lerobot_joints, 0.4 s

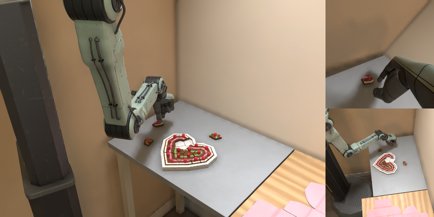R joints -49 6 84 -3 -53 6, 424 416 866, 0 -1 -100, 71 71 -1, 9, tips 19 36 148, 21 76 150, 8 52 89, -13 49 80. Torso joints 823. Camera -115 -803 1719, 35 78 -52, 90 -43 -4
{"j1.pos": -49.4, "j2.pos": 5.5, "j3.pos": 84.1, "j4.pos": -3.4, "j5.pos": -53.2, "j6.pos": 5.5, "grip.pos": 8, "thumb_x.pos": 19.3, "thumb_y.pos": 35.9, "thumb_z.pos": 148.5, "index_x.pos": 20.6, "index_y.pos": 76.5, "index_z.pos": 150.1, "middle_x.pos": 7.8, "middle_y.pos": 52.4, "middle_z.pos": 89.2, "ring_x.pos": -13.2, "ring_y.pos": 48.6, "ring_z.pos": 79.9, "t1.pos": 822.6}

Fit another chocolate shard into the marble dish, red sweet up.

{"j1.pos": -52.9, "j2.pos": 8.9, "j3.pos": 78.3, "j4.pos": -9.9, "j5.pos": -51.2, "j6.pos": 16.3, "grip.pos": 8, "thumb_x.pos": 19.3, "thumb_y.pos": 36.0, "thumb_z.pos": 148.5, "index_x.pos": 20.5, "index_y.pos": 75.6, "index_z.pos": 150.1, "middle_x.pos": 7.7, "middle_y.pos": 52.5, "middle_z.pos": 89.4, "ring_x.pos": -13.2, "ring_y.pos": 48.6, "ring_z.pos": 80.0, "t1.pos": 822.6}
